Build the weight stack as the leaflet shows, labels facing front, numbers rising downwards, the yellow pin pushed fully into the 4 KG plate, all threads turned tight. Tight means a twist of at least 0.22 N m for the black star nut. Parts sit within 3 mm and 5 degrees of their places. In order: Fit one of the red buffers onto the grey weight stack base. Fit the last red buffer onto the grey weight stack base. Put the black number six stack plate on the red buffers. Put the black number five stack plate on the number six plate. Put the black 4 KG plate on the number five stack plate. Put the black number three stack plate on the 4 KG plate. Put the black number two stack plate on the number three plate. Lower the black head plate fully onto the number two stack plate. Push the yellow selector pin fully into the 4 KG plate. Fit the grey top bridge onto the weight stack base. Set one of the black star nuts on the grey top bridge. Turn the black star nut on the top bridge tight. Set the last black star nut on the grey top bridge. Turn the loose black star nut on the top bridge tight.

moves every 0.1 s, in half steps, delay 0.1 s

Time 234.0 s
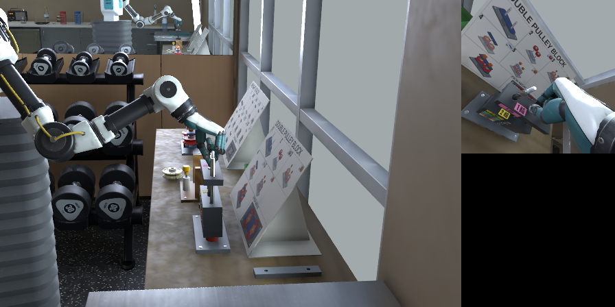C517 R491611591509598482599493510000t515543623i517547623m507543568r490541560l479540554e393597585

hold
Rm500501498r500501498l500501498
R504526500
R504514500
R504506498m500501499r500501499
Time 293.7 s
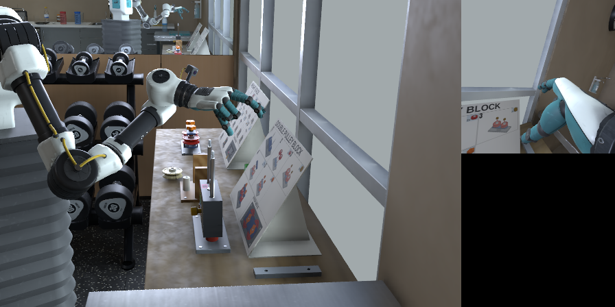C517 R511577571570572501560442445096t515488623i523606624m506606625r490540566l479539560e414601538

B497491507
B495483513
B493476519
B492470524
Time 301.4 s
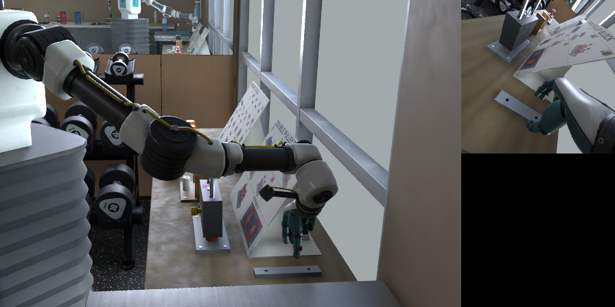C517 R541644539500600500488500599056t515512625i523582626m506582625r490540567l479539560e472573500

hold
hold
hold
R494494500
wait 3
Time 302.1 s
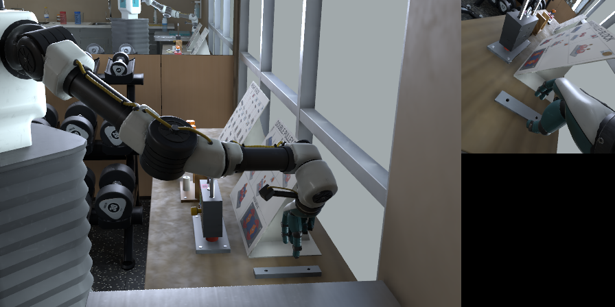C517 R540644539500600500488500599056t515512625i523582626m506582625r490540567l479539560e471573500

R490512504
R484532506
R482550506500502500500
R486554504
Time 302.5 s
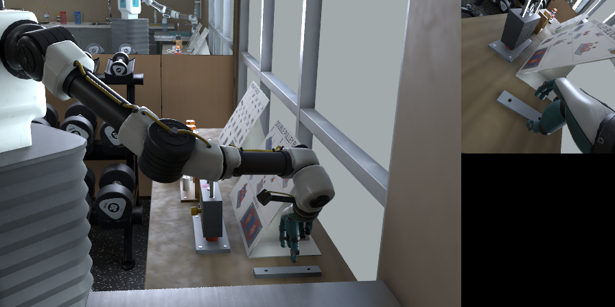C517 R539648540500600500488500599056t515512625i523582626m506582625r490540567l479539560e471574500

R492546504
R494538504
R498526502
R496520500
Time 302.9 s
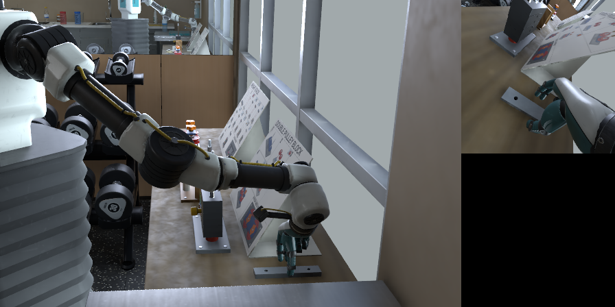C517 R538657540500600500489500599056t515512625i523582626m506582625r490540567l479539560e470579506

R496508500
hold
R496496500
Rt500505500i500495500m500495500
hold
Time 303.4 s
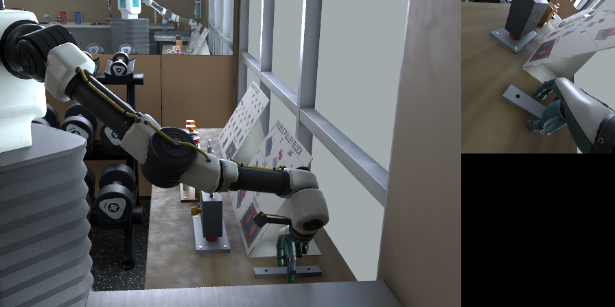C517 R538660540500600500489500599056t515512625i523582626m506582625r490540567l479539560e471581509

Rt500505500i500495500m500495500
Rt500504500i500494500m500495500
Rt500504500i500494500m500495500
Rt500504500i500494500m500495500
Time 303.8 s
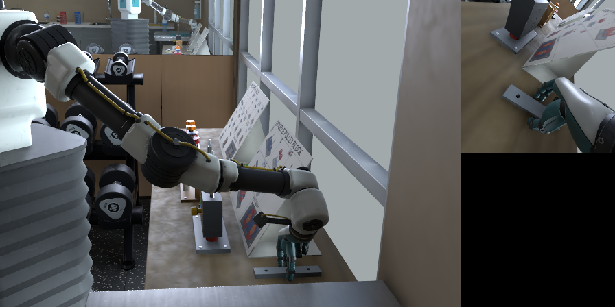C517 R538660540500600500489500599044t515517625i523576626m506576625r490540567l479539560e471581509

Rt500504500i500494500m500495500
Rt500504500i500494500m500495500
Rt500505500i500494500m500495500
Rt500505500i500499500m500495500
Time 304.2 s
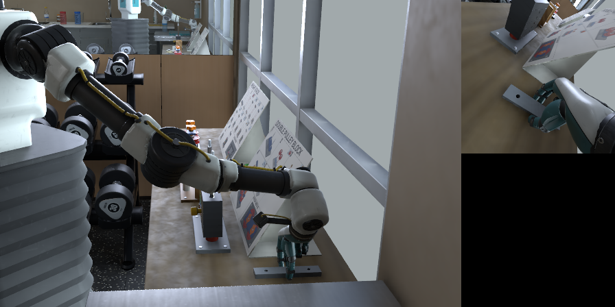C517 R538660540500600500489500599032t515522625i524569626m506570625r490540567l479539560e471581509

Rt500500499m500495500
Rt500506499i500495499m500498499r500500499l500500499
Rt501516496i499490497m500494497r500500497l500500497
Rt502525493i499487496m500490495l501500497
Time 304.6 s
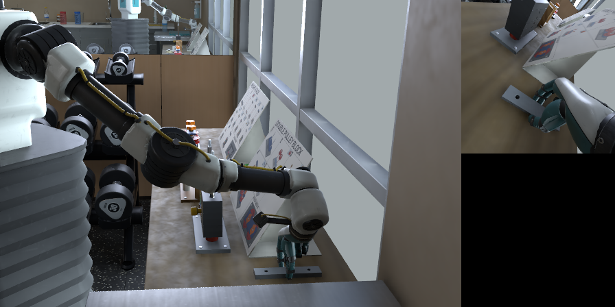C517 R538660540500600500489500599029t515523624i524566626m506567626r490540566l479539560e471581509

Rt502526492i498487496m499489496r500500497
Ri498487496r500500497l501501497
Rr500500497
Rr500500497l500500498
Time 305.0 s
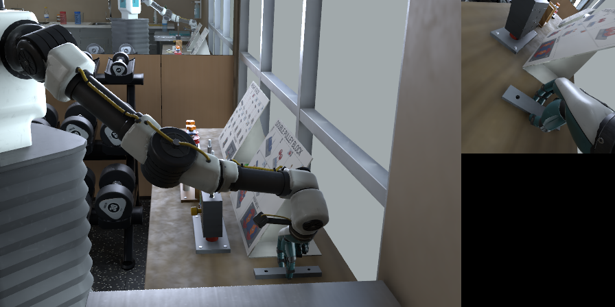C517 R538660540500600500489500599026t515524624i524566625m506566625r490540562l479540556e471581509

Rr500500497l500500498
hold
R496488502r500501497l500501498
R496478502
R496464500
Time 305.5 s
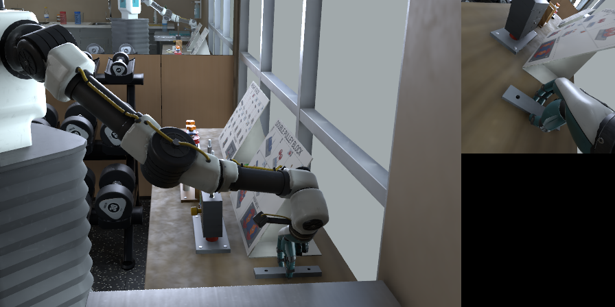C517 R538659540500600500489500599026t515525624i524566625m506566625r491540558l479540553e470581509

R496452500r499501499l500501499
R496434500498502500500
R496412500496504502500
R496394500492510506500r500502499
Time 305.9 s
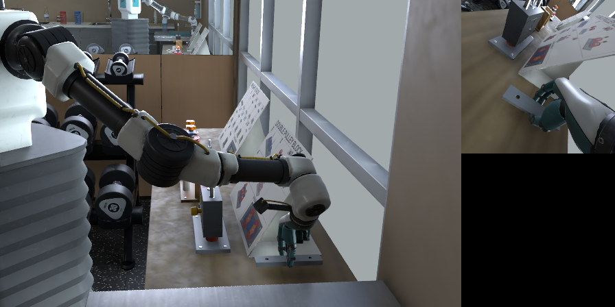C517 R538650540500600499490501599026t515525624i524566625m506566625r490541557l478541552e470577502

R500382498486516510500
R506382498482524512500
R518384496480530508500
R526388495480536504500
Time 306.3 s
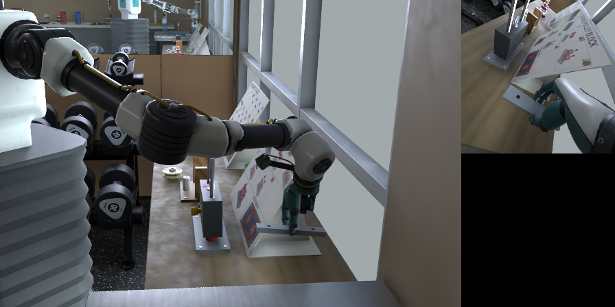C517 R539629539493599490501510599026t515525624i524566625m506566625r490543556l478542551e472562491

R532390493480536502500
R532392493480538498500
R534392497482538494500
R528392505482538490500
